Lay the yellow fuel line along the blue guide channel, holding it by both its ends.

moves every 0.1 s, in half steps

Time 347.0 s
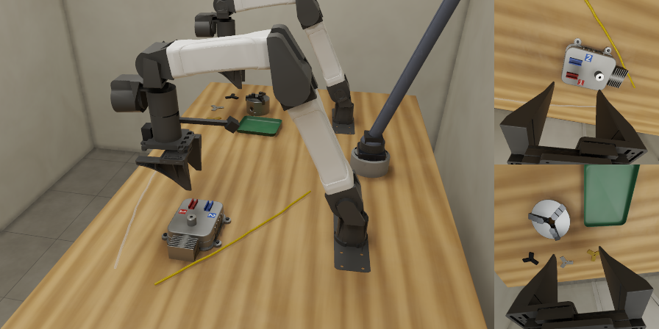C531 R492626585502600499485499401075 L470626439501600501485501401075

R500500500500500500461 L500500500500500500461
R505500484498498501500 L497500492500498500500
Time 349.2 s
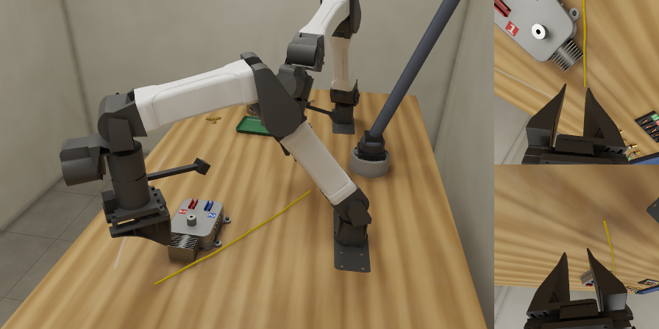C531 R526637478472593477554495416036 L460635400499600500545500411036

R538556392494458522500 L499554460502462496500
R532554420497462520500 L501550469502466496500
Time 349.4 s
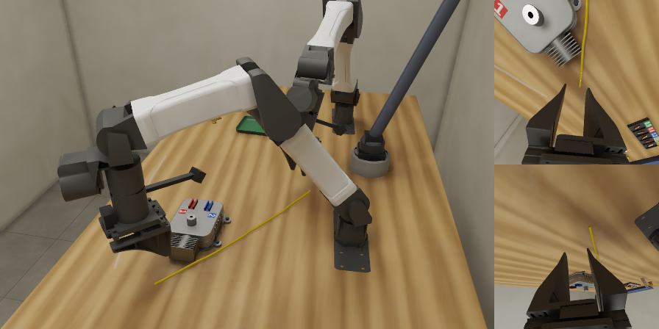C531 R530642470470591472564498423036 L460639397499600500554500416036

R523548445499470516500 L503544478502472496500
R514534466499480511500 L502534486502482496500
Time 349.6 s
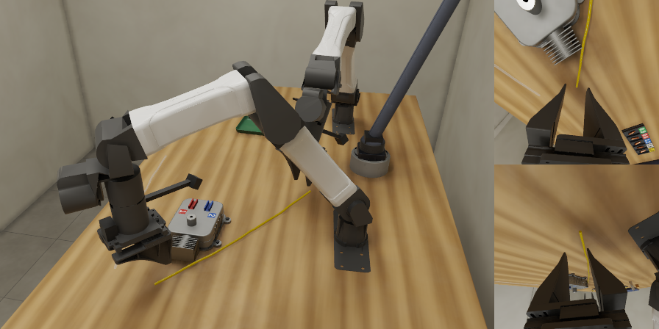C531 R531644466469590469569500428036 L460641395500600500559500420036

R508524484
R505520496502494503500 L503518498500494497500
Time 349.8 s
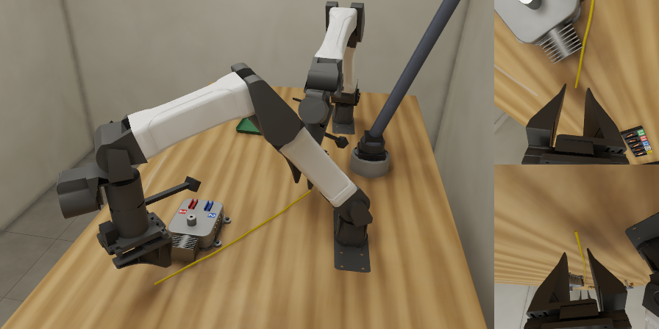C531 R532645464468589467572500430036 L460642395500600500562500421036

L503514498
R502516503506498501494 L503514498502496496494
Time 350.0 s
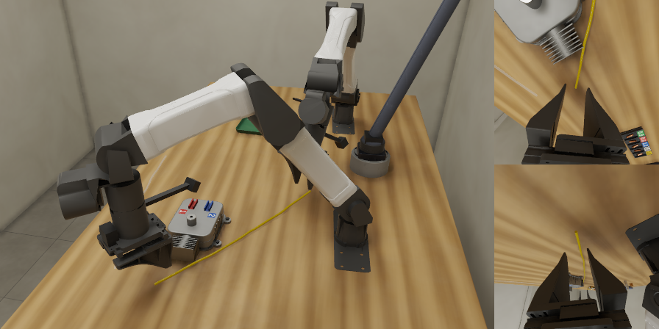C531 R532645464468589467572500431033 L460642395500600500563500422036

R504520502504500499500 L502516496502496499500
R508528501504502499500 L501524494502496503500
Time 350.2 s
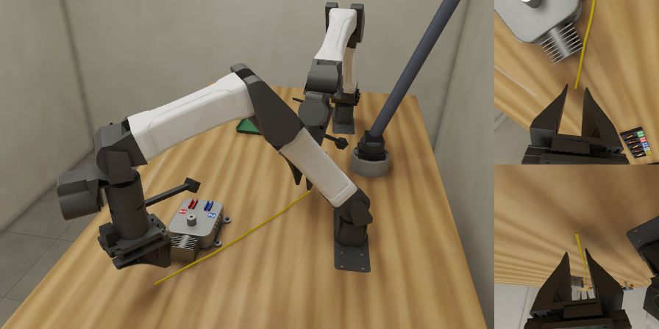C531 R532646464468589467572500431030 L459643394500600500563500422030

R512532499 L500538493502494506500
R510536497502502499500 L501546494502494506500
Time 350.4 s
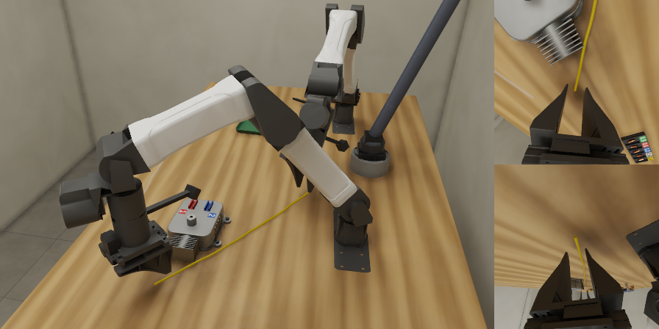C531 R532647463468589468572501430030 L459646394499600501563501423030

R509540498503502498500 L501548494501494504500
R507542502 L502550496501496502500
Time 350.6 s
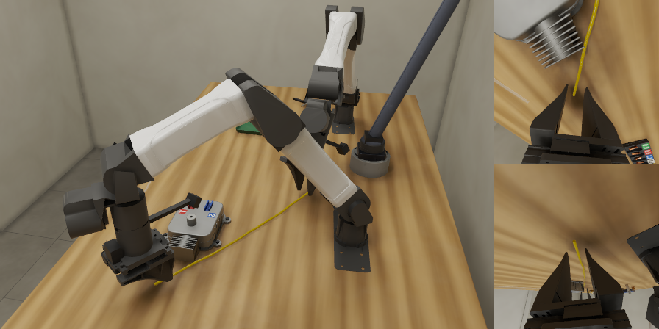C531 R533650463468589468571500430030 L460651393498600501565502424030

R506542505 L502546499
R506538505 L501542502
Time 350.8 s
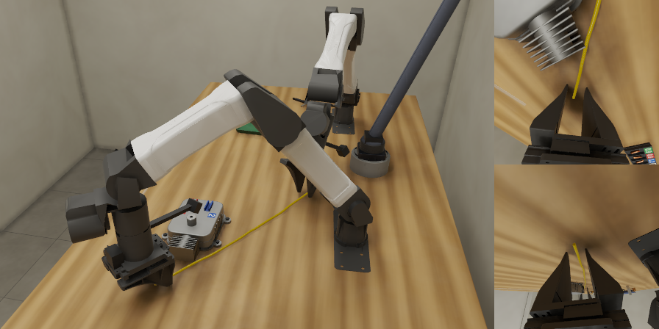C531 R533651463468589468571500430030 L459653393496600500565502424030

R505538504 L502534503
L504534502
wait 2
R505540504503500498470 L502534503503498498470
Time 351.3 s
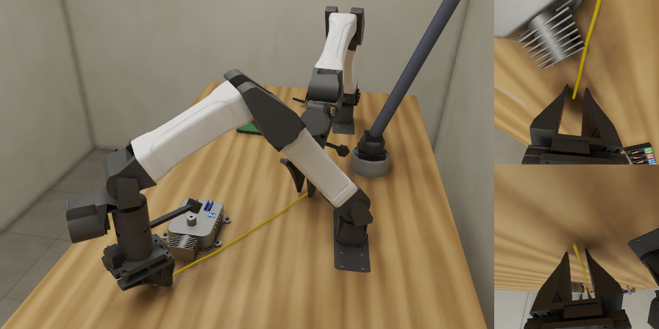C531 R533651463468589468571500430030 L459653393496600500565502424030

hold
hold
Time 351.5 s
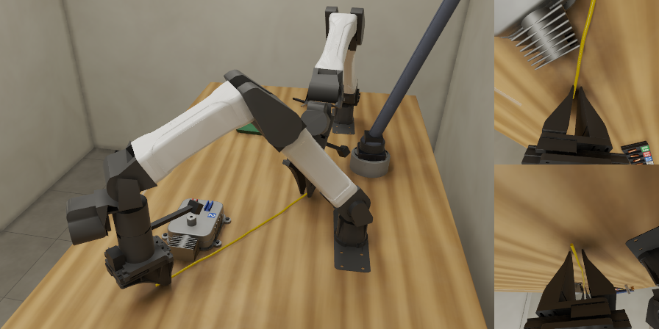C531 R533651462469589466572498430008 L460653392498600499565500424003

R503540510506502501500 L494534512
hold
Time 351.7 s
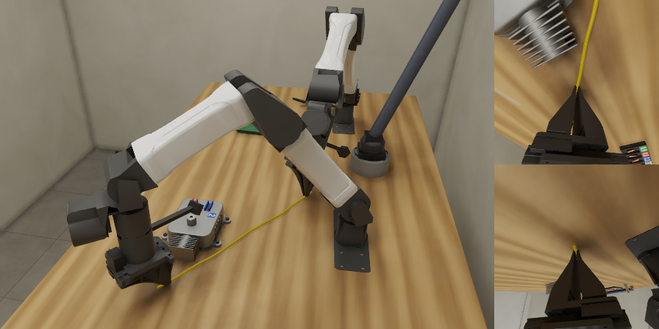C531 R534651462469589466572498430003 L461653392498600499565501424003

hold
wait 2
R504496502503498500500 L494494505504494502500
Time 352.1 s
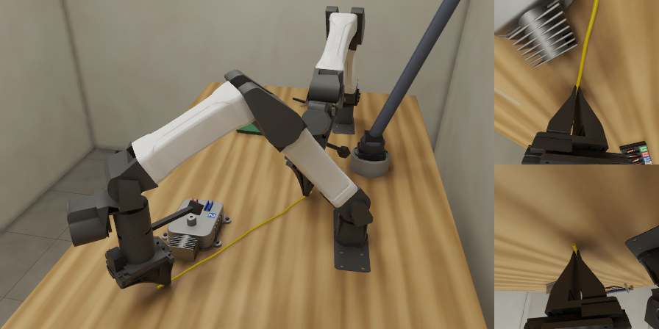C531 R533651462468588466572498430003 L461653392498600499565501424003

R505452496497492500500 L493456498502486503500
R498414497496488501500 L496418498502478503500
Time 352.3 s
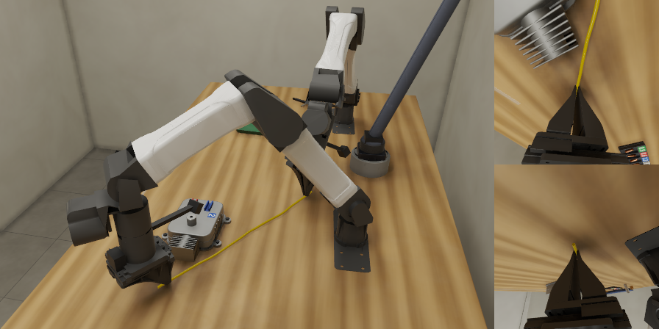C531 R534651462469589466572499431003 L461653392498600499566501425003

R489382496492486503500 L494392499500470507500
R480364500488484504500 L492380496500462510500
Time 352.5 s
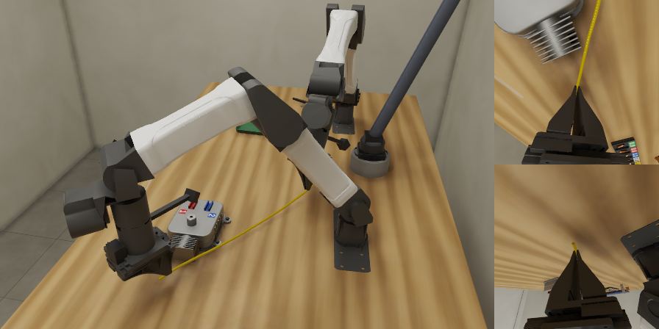C531 R533645463471589466575499434003 L462646392501600500572500431003

R467368513488482504500 L492382493501458512500
R452398537492480503500 L495400491500458510500
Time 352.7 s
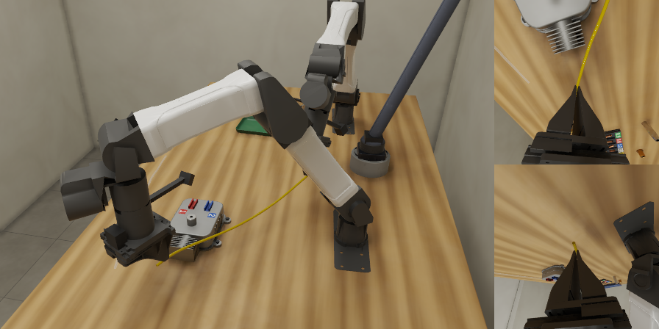C531 R532636463471588463578498437003 L461639392499600500578501438003

R440432556498480501500 L502422493500458507500
R426458565498482501500 L508450497502460503500
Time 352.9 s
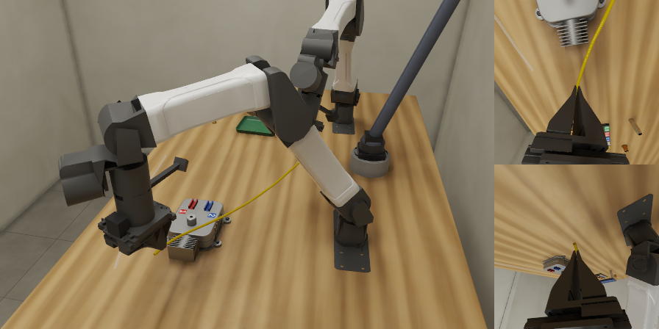C531 R528629466473587460581498441003 L461631391497600500585502448003

R418470561496484501500 L512472499504464502500
R414482562496486501500 L510486497502470503500
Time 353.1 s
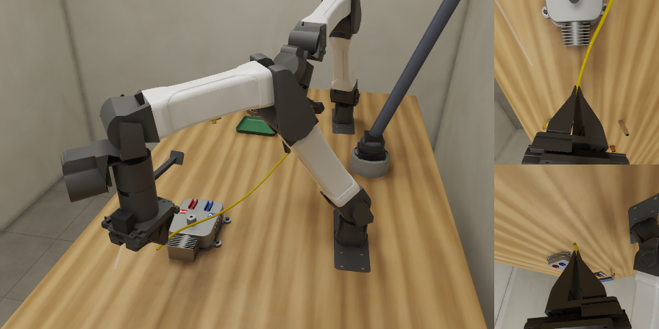C531 R519625472475587458584498446003 L462628391498600501592503460003

R411494561496488501500 L513492500501474504500
R403500557497488502500 L517498502501476504500
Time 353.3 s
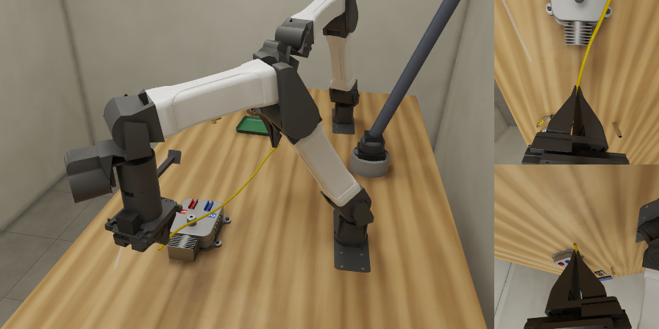C531 R512625477477587456586498450003 L463628391497600501594503467003

R399500552495490504500 L516502505501478504500
R410504544496492501500 L516504505500480503500
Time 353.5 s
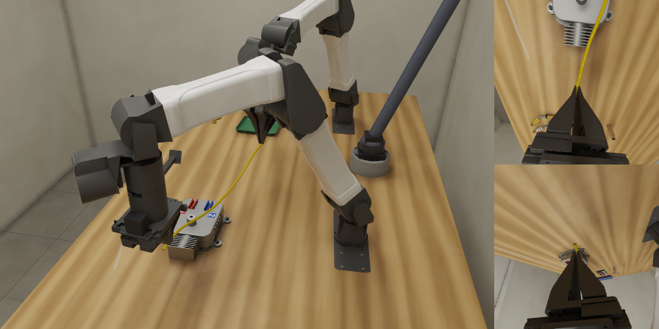C531 R504626483477586455588498452003 L464628391496600501596504473003

R422512537497492500500 L515504506500484503500
R438516530 L512504506500488503500
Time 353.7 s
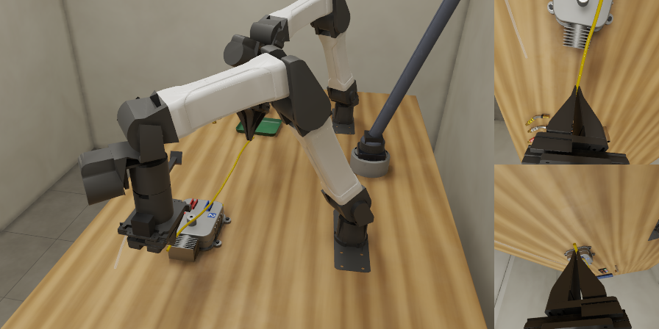C531 R497626486478586453589498454003 L466629392496600501597504477003

R452518527 L509502505500490503500
R465514520500496497500 L506500505500492503500
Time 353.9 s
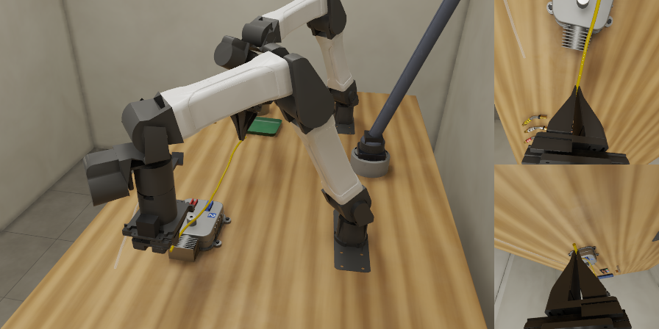C531 R493627489478586453589498455003 L466630393496600501598504480003

R477510513
L503496500
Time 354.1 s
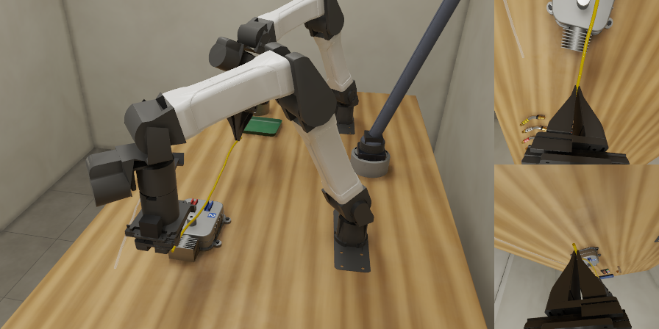C531 R491628490479586453590498456003 L467631393496600501598504481003

R492502503
hold
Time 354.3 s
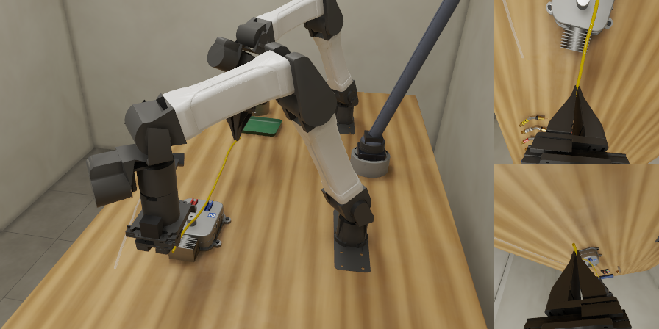C531 R490628490479586453590498456003 L467631393497600501598503481003

hold
hold
R500512500 L500496500
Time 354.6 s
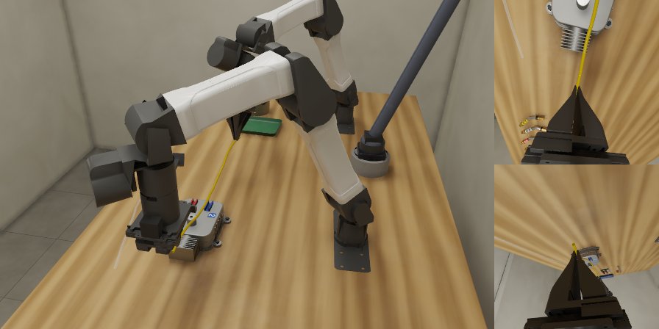C531 R490628490479586453590498456003 L467631393497600501598503481003

R500520500500500497500 L502500499
R503524500 L500502497
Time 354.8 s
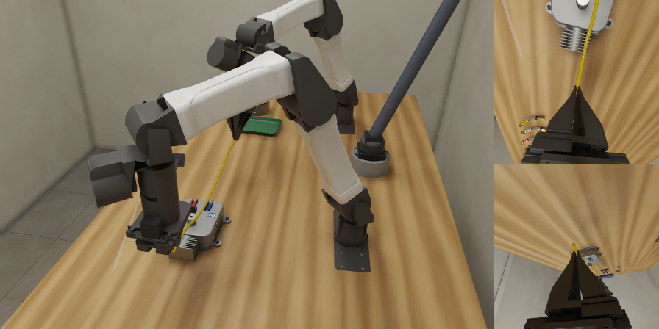C531 R490628490479586453590498456003 L467631393497600501598504481003

R504528502 L500506497498498501500
R505532504 L500510497
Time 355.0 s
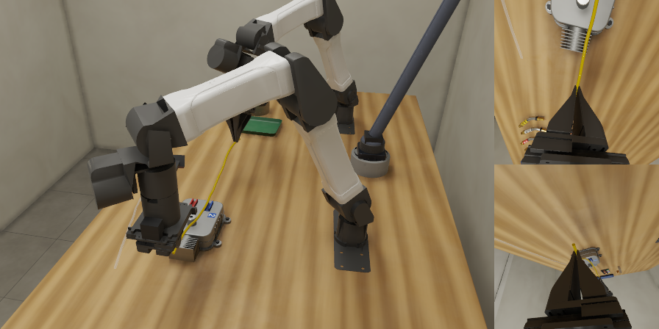C531 R490629490479586453590498456003 L467632393496600501598504481003

R504534502 L503516498
R501536502 L502524499
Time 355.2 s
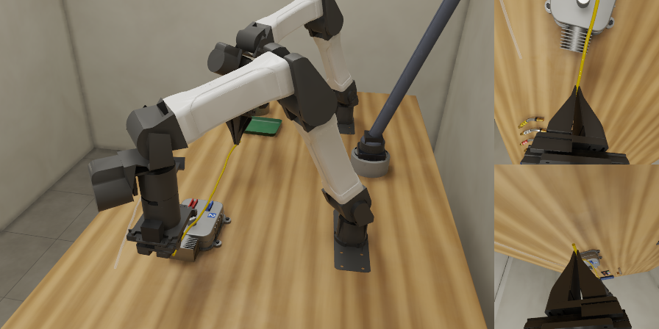C531 R491632490479586453590498456003 L467633393497600501598504481003

R501538502 L502528499
R498546501500494497500 L499532496503500500500
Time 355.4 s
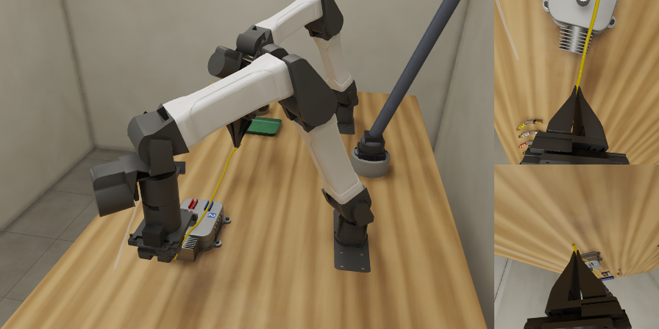C531 R491633490479586453590498456003 L467635393497600501598504481003

R496554505502488496500 L498536491507500500500
R492568506505480496500 L496540488514502499500
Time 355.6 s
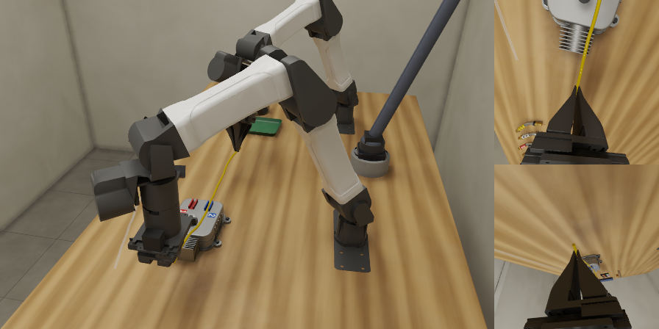C531 R491636490480586453591497458003 L467637393496600501598504481003

R489576509506478495500 L496546488516502498500
R489576509506476495500 L497544490516500498500
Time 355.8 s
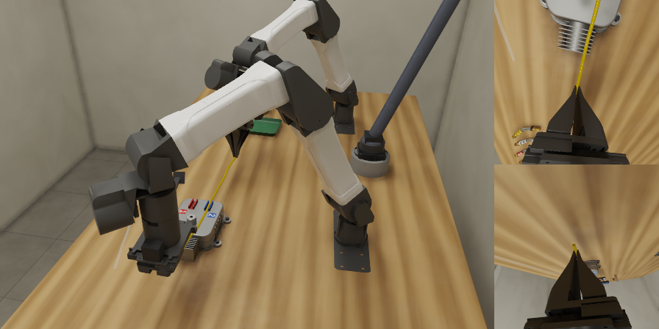C531 R489642491484587453593498465003 L467641392497600506598505481003

R489568506505478496500 L494536492514500499500
R488550501502484499500 L494526492511500501500
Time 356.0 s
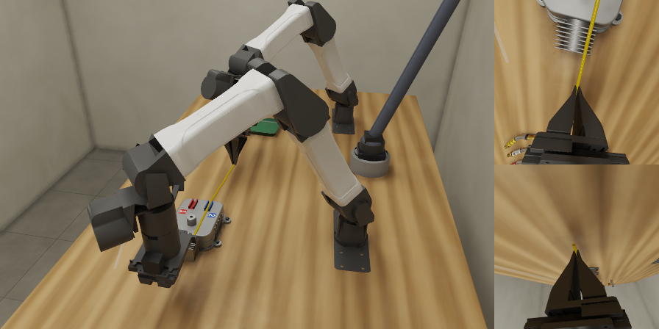C531 R489648491488588453596497471003 L467645392498599511598504481003

R487534500500490500500 L494518492507500502500
R490522500500494500500
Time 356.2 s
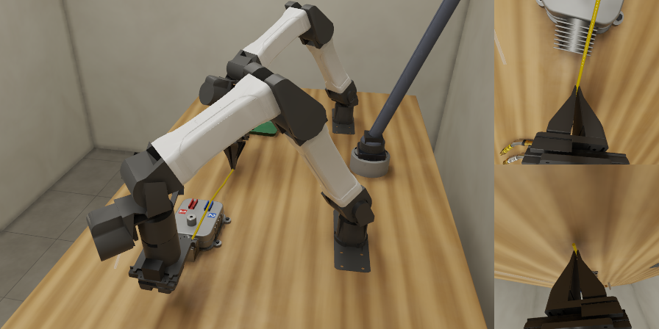C531 R488650491490588453597498474003 L467646392498599514598505481003

L494508492
R495510504
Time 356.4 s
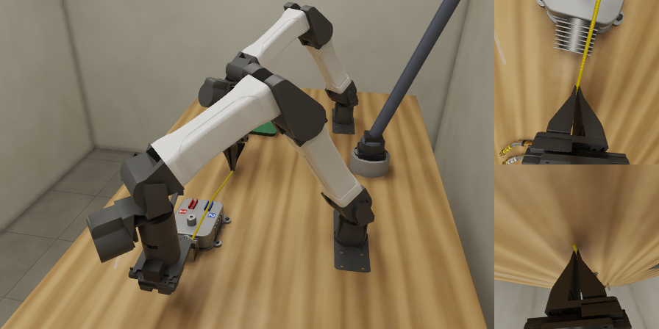C531 R488651491490588453597498476003 L467646392498599514598505481003

hold
R495508504502500499527 L494506492501500502527
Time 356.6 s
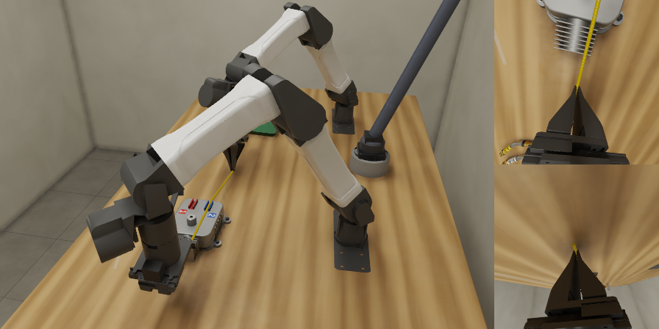C531 R488651491490588453597498476003 L467646392498599514598505481003

L494504492500500503500
R495502504 L495498494
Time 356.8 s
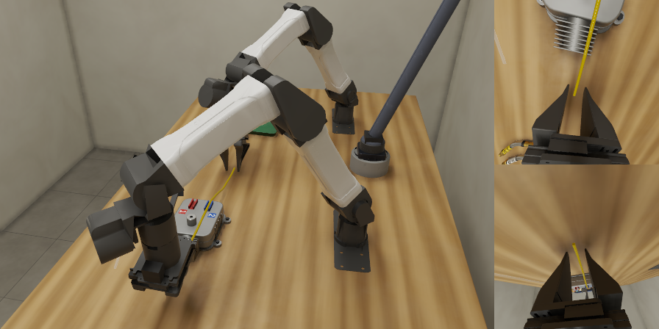C531 R488651491490588453597498476030 L467646391498599514598505481030

R494478502498500501500 L496478498
R492450503497500502500 L500452503
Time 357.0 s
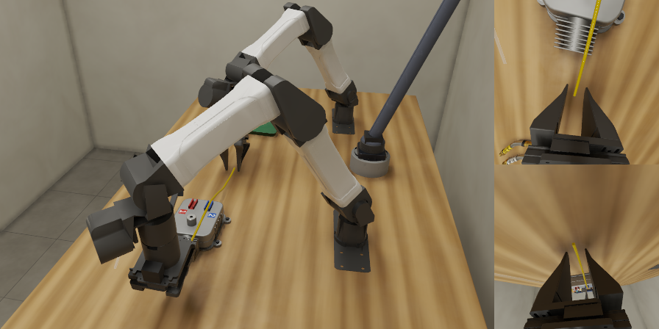C531 R488651491490588453597497476030 L467646392498599514598505481030

R494420512 L503426513
R499394521 L505412526
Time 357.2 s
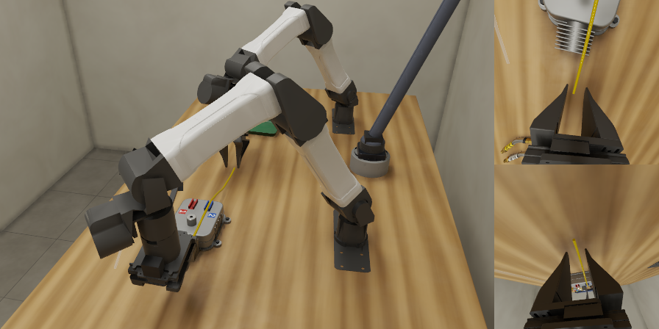C531 R487649491491588453597497476030 L467643392499599515598504481030

R502382532 L515418539500498503500
R504388538 L521436550501500502500
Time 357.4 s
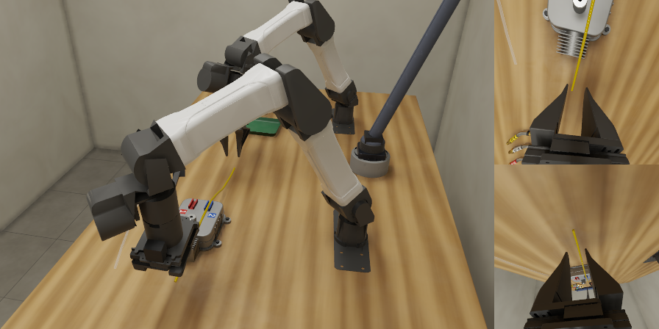C531 R488639494491588453597497476030 L469635395499599515598504482030

R508412540 L521456547
R510436535 L519472541503500500500
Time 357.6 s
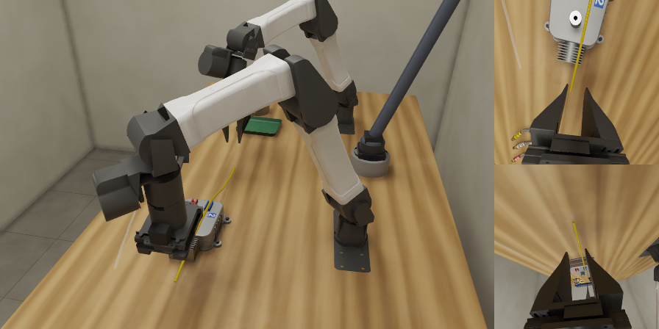C531 R488633497490588453597498476030 L470632398498599515598505482030

R506458524 L514484527
L508490517
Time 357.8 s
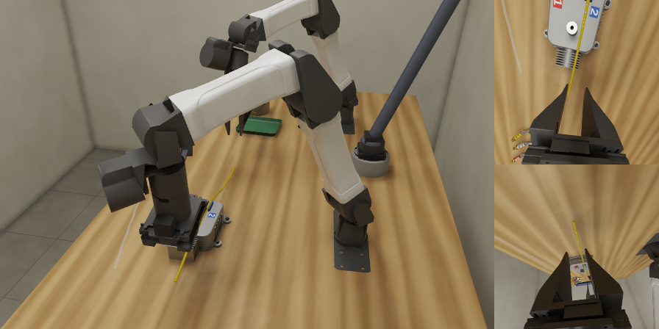C531 R489629500490588453597498476030 L471630401498599515598504481030

hold
hold
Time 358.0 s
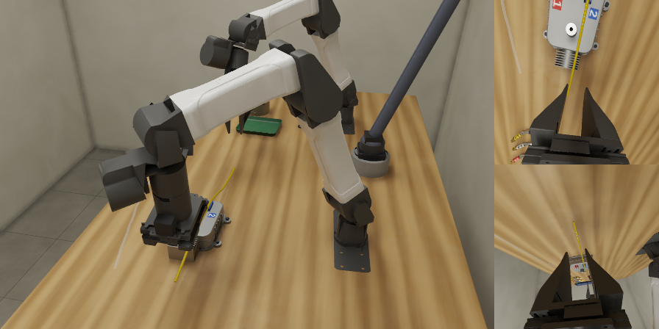C531 R489628501490588453597498476030 L472630401499599515598504482030

hold
hold
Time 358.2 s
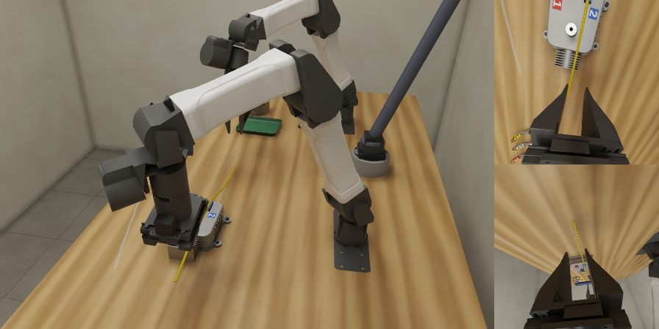C531 R489628501490588453597498475030 L472630401499599515598504482030

hold
hold
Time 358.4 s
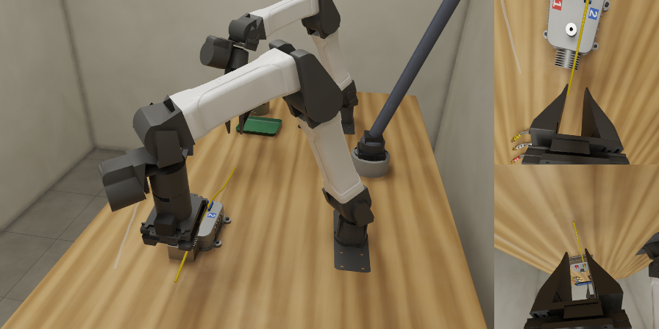C531 R489628501490588453597498475030 L472630401499599515598504482030

hold
hold
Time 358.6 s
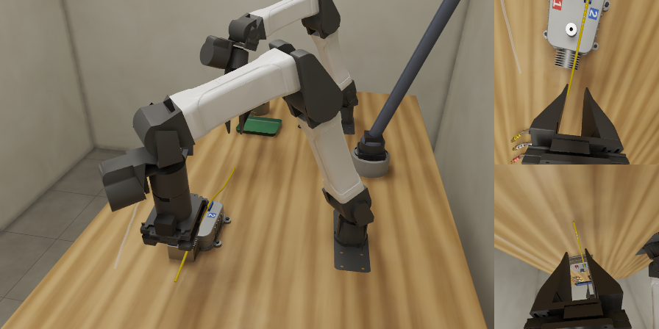C531 R489628501490588453597498475030 L472630401499599515598504482030

hold
hold
hold
hold
L503492508
done
